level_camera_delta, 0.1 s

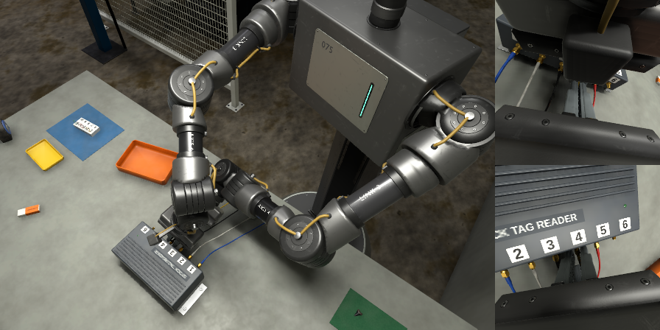R -203 888 386, -36 93 5, -74 -32 59, 11. L -186 888 409, -64 48 -60, -75 -26 60, 2. Base. Camera 1786, 0 81 59, 100 0 0

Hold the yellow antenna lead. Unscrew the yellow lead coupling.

R498502501481499475511 L500500500500500500499 B500500500
